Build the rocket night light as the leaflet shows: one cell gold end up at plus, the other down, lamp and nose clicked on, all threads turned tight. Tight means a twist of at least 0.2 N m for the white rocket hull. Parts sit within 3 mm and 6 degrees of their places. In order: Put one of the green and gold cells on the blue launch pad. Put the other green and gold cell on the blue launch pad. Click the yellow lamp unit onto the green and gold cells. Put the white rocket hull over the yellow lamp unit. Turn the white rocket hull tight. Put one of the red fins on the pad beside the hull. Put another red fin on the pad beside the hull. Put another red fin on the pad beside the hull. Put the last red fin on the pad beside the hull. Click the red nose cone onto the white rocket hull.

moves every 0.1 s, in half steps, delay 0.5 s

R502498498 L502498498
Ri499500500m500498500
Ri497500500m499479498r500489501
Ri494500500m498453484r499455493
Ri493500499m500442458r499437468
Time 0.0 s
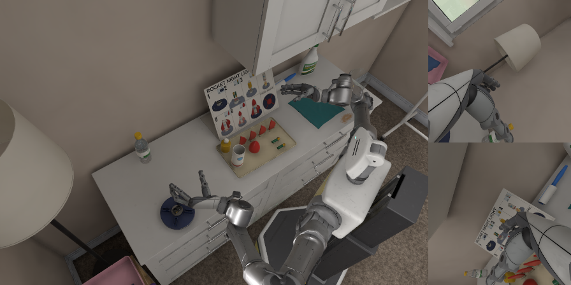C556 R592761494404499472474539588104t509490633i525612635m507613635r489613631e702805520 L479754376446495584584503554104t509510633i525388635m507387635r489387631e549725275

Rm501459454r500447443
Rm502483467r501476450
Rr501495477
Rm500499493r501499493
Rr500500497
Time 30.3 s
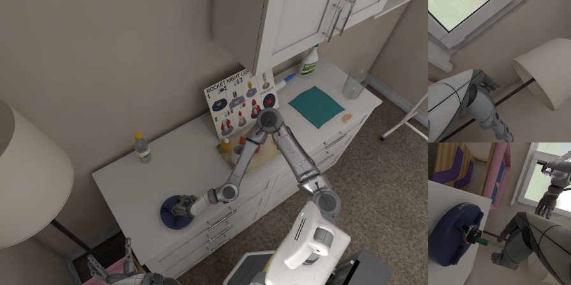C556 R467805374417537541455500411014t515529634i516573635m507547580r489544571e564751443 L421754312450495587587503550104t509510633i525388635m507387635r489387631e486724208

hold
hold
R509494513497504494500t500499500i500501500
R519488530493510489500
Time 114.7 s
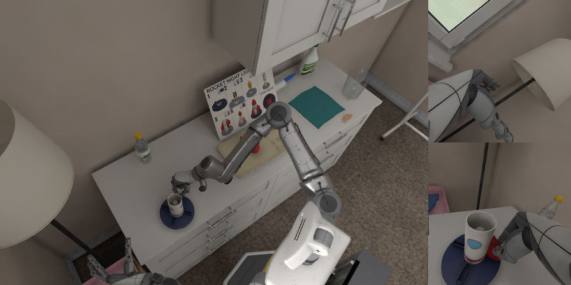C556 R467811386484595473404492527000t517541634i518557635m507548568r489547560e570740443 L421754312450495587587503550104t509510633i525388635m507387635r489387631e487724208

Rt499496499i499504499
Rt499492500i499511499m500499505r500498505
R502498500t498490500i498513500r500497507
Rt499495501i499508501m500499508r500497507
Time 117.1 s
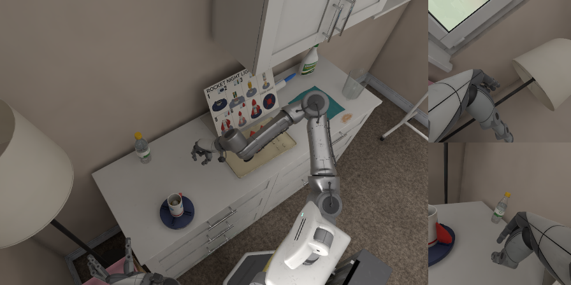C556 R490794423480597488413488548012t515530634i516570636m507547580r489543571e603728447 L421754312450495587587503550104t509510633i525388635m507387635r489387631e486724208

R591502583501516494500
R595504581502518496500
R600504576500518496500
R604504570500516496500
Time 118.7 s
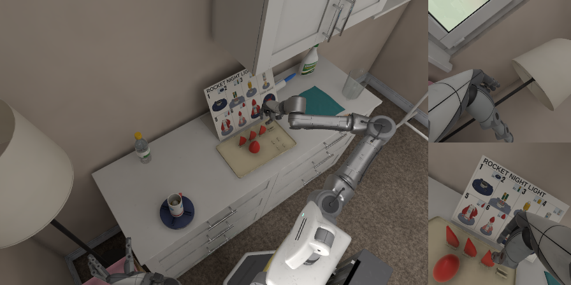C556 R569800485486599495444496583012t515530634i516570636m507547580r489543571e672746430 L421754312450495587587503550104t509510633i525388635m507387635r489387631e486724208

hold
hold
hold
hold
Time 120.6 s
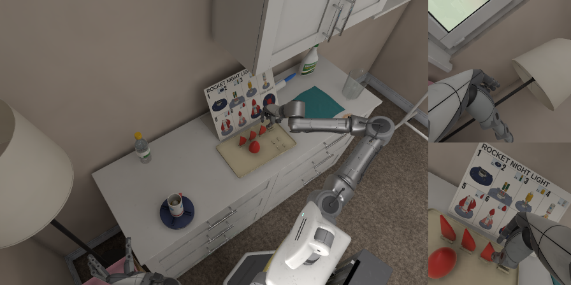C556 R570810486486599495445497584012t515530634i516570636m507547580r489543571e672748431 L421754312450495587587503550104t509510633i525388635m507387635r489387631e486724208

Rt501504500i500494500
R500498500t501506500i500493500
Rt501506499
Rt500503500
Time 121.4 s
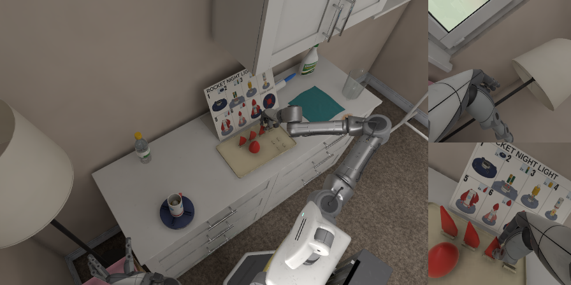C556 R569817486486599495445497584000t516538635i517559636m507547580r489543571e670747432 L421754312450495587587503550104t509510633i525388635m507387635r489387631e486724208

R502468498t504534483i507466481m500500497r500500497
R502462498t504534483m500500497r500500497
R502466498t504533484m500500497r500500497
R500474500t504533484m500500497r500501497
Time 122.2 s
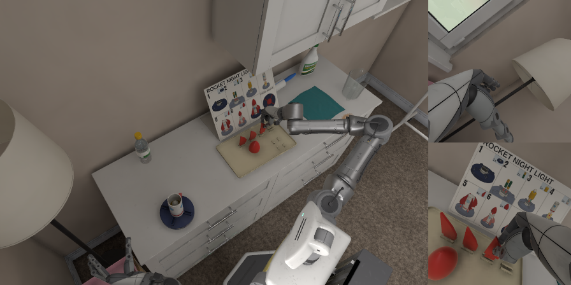C556 R569811486486599495445497584000t517541634i518556636m507547574r489543566e671747431 L421754312450495587587503550104t509510633i525388635m507387635r489387631e486724208

R500496498t504533484m500501498r500502499
R494486497502494498500t504533484
R487474495506486495500t504533484
R480460498511474491500t504533484
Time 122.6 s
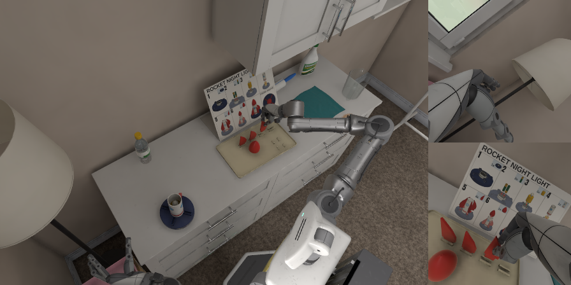C556 R569808486486599495445497584000t517541634i518556636m507547570r489545562e671747431 L421754312450495587587503550104t509510633i525388635m507387635r489387631e486724208

R474452505517462488500t504533484
R467452509523452486500t504533484
R461458512527448485500t504533484
R450464503529446489500t504533484
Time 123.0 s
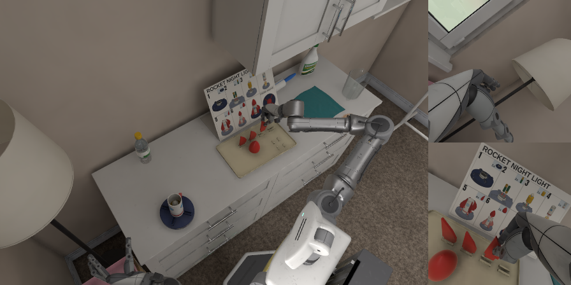C556 R568807486487599495444497583000t517541634i518556636m507548568r489547560e671747431 L421754312450495587587503550104t509510633i525388635m507387635r489387631e486724208

R435468493527446491500t504533484
R417472476523446494500t504533484e444472526
R403476460518448496500t504533484e434464525
R396480448514452499500t504533484e426462524
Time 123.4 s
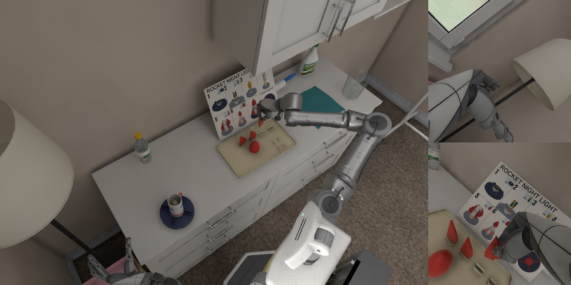C556 R563798488495600505424493565000t517541634i518556636m507548567r489547560e667745434 L421754312450495587587503550104t509510633i525388635m507387635r489387631e486724208

R394484445510456499500t504533484
R391488441506460499500t504533484
R391492441504464500500t504533484
R391496441502466500500t504533484
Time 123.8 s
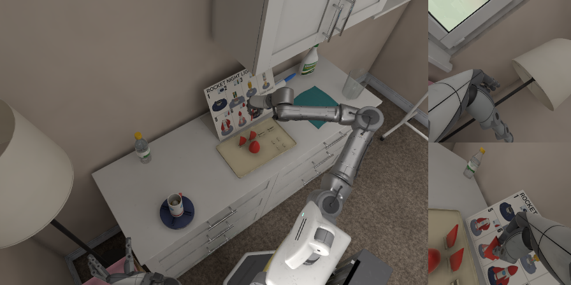C556 R549791487497597523404491528000t517541634i518556636m507548567r489547560e657740439 L421754312450495587587503550104t509510633i525388635m507387635r489387631e486724208

R391496441502468500500t504533484e397478513
R393500441502468500500t504533484e392482509
R393500441502468500500t504533484e392494507
R393504439502470500500t504533484e390506505
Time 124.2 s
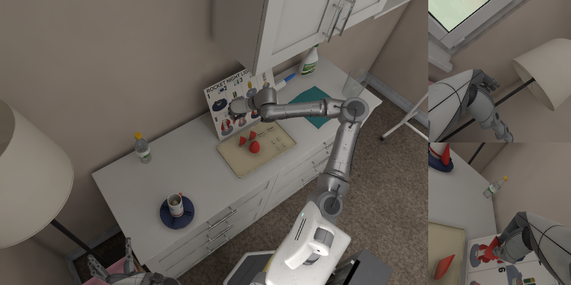C556 R526788476490595529401492494000t517541634i518556636m507548567r489547560e640733444 L421754312450495587587503550104t509510633i525388635m507387635r489387631e486724208

R395506437500470500500t504533484e388514502
R399506434498468498500t504533484e389520495
R402508430498468496500t504533484e387528492
R409510421493468495500t504533484e388536487
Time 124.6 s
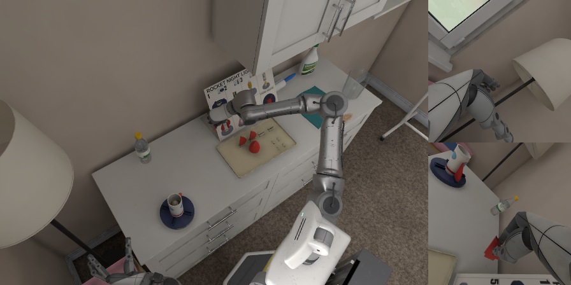C556 R502788464485595527405494469000t517541634i518556636m507548567r489547560e619728447 L421754312450495587587503550104t509510633i525388635m507387635r489387631e486724208

R417508414491468493500t504533484e389538479
R428508407489468489500t504533484e390538471
R439506398484468486500t504533484e389536461
R454506390482470482500t504533484e397534454
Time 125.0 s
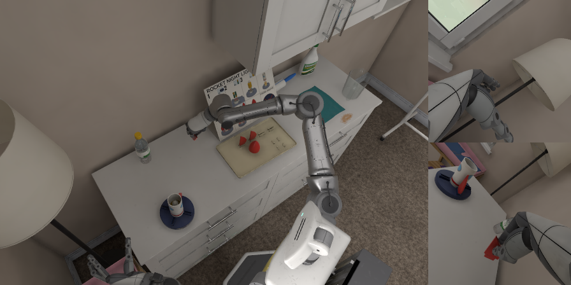C556 R478789450481595523415495448000t517541634i518556636m507548567r489547560e595730447 L421754312450495587587503550104t509510633i525388635m507387635r489387631e487724208

R466508385482470480500t504533484e400534448
R476508382481468476500t504533484e401536438
R482510381481470474500t504533484e400534428
R486516385483472474500t504533484e405534419
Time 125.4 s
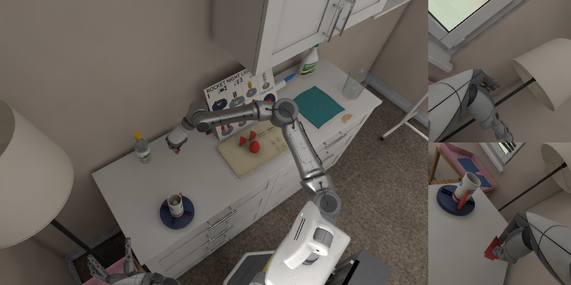C556 R460792431483598513429497429000t517541634i518556636m507548567r489547560e571737442 L420754312450495587587503550104t509510633i525388635m507387635r489387631e487724208

R489520393485472473500t504533484e408538409
R491524412490476479500t504533484e420538412
R493530432492480485500t504533484e435538420
R499530456495486490500t504533484
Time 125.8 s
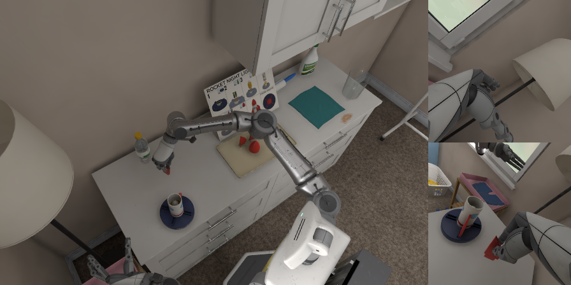C556 R451794406497600497447496415000t517541634i518556636m507548567r489547560e550744431 L421754312450495587587503550104t509510633i525388635m507387635r489387631e487724208

R505528475500492496500t504533484
R509520489t504533484
R510512497500500500500t504533484
Rt503533484
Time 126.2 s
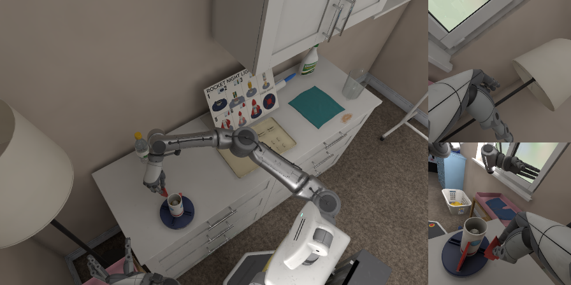C556 R449798383517598488464495407000t517541634i518556636m507548567r489547560e533750414 L420754312450495587587503550104t509510633i525388635m507387635r489387631e487724208

Rt503533484
Rt503533484
R504498500t503533484
Rt503533484
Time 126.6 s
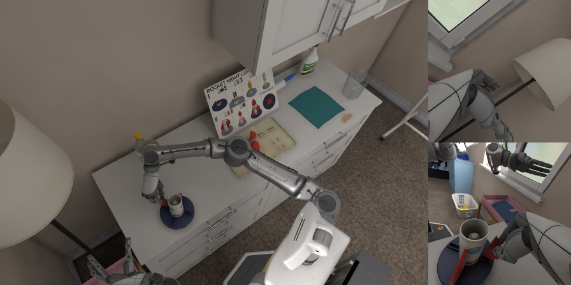C556 R449804376523597488471495404000t517541634i518556636m507548567r489547560e528755409 L421754312450495587587503550104t509510633i525388635m507387635r489387631e487724208

Rt503533484
R506498501t503533484
Rt503533484
R506498501t503533484
Rt503533484
Rt503533484
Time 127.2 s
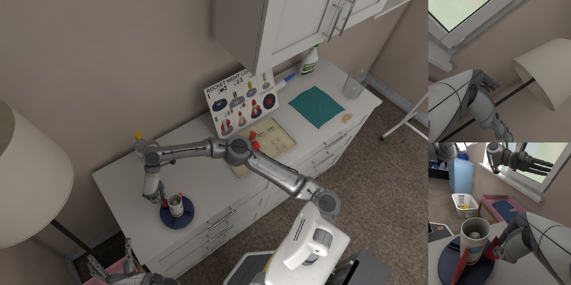C556 R449805376523597488471495405000t517541634i518556636m507548567r489547560e528755409 L421754312450495587587503550104t509510633i525388635m507387635r489387631e487724208

Rt503533484
R504500500t503533484
R506502499498498498500t503533484
R508504499496498498500t503533484
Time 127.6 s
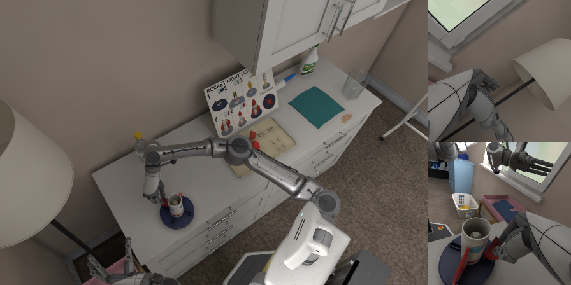C556 R450805377523597488471495405000t517541634i518556636m507548567r489547560e529755410 L421754312450495587587503550104t509510633i525388635m507387635r489387631e487724208

R506506499t503533484
R504506500t503533484
R504506500t503533484
R504504500t503533484
R502502500t503533484
Rt503533484
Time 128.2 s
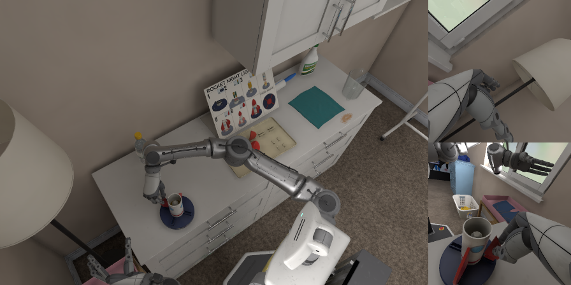C556 R450806377524596486472493404000t517541634i518556636m507548567r489547560e528756410 L421754312450495587587503550104t509510633i525388635m507387635r489387631e487724208

R502498500t503533484
R502498502500500502500t503533484
R506500501501500506500t503533484
R510504499503500510500t503533484
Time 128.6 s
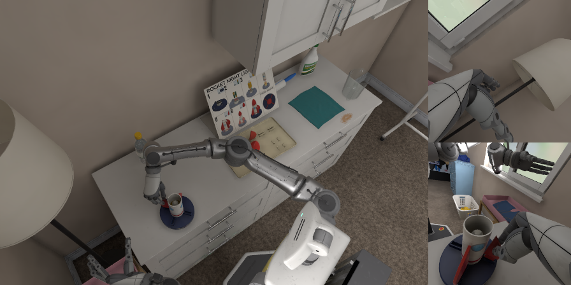C556 R450808377524596486472493404000t517541634i518556636m507548567r489547560e528758410 L421754312450495587587503550104t509510633i525388635m507387635r489387631e487724208

R514506499503500512500t503533484
R514506499501500512500t503533484e519492526
R512506499501500510500t503533484
R510506497501500508500t503533484
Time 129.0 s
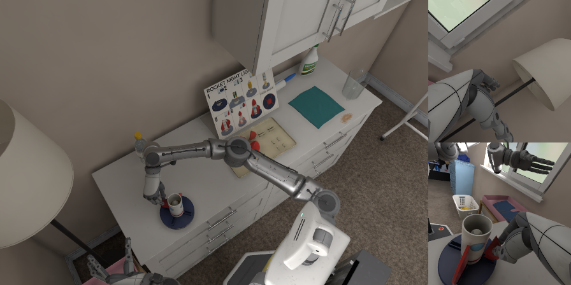C556 R450808377523596486472493404000t517541634i518556636m507548567r489547560e528758410 L421754312450495587587503550104t509510633i525388635m507387635r489387631e487724208

R508506499501500506500t503533484
R506506499t503533484
Rt503533484
Rt503533484i507465480
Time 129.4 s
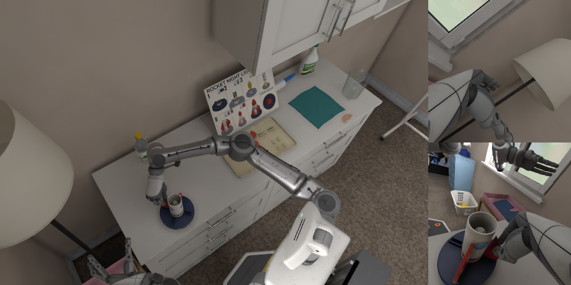C556 R451809376516598488472493404000t517541634i518556636m507548567r489547560e533756416 L421754312450495587587503550104t509510633i525388635m507387635r489387631e487724208

Rt503533484
Rt503533484
R504498500t503533484
Rt503533484
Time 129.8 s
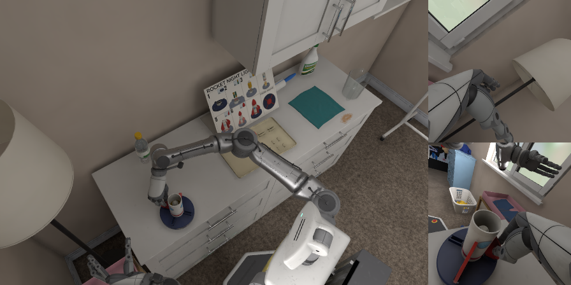C556 R452811376512599489473492404000t517541634i518556636m507548567r489547560e535756419 L421754312450495587587503550104t509510633i525388635m507387635r489387631e487724208

Rt503533484
Rt504533484
Rt502527488i505471485
R504500502500504500500t501511497i502489496
R504502502500506500500t500499500i500501500
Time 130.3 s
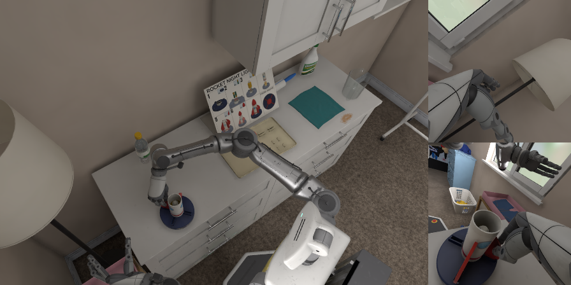C556 R452811376512599488473492404000t517541634i518556636m507548567r489547560e535756419 L421754312450495587587503550104t509510633i525388635m507387635r489387631e487724208

hold
Rt500499500
Ri500500499
Rt500498499i500502499
Rt499494499i499508499m500500502r500499503
Rt499490499i498513499m500497505r500498506
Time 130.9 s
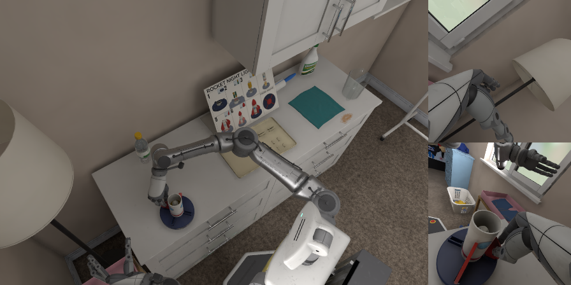C556 R452811376512599488470492405000t517539634i518558636m507548567r489547560e536755420 L421754312450495587587503550104t509510633i525388635m507387635r489387631e487724208

Rt499493500i498510500m500500506r500497507
Rt500498501i499505501m500500504r500498507
Ri500500501m499500507
Rr500500503
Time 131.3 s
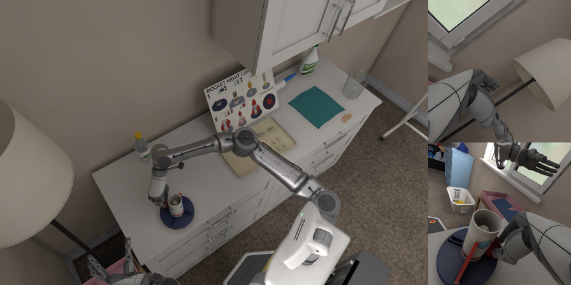C556 R452811376512599488470492405000t516537634i518559635m507548567r489547561e536756420 L420754312450495587587503550104t509510633i525388635m507387635r489387631e487724208

Rt500501500i500499500m500500505
Ri499500500
R502492500
R502482500m500500501
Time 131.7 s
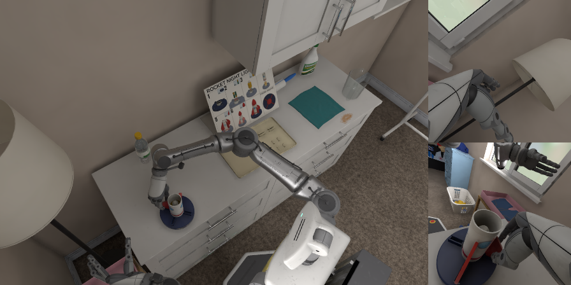C556 R452811376512599488470492405013t515530634i516571635m507547573r489543569e536756420 L421754312450495587587503550104t509510633i525388635m507387635r489387631e487724208

R500468502t500499500
R500456504
R503448510
R506444516502500502500e503470492
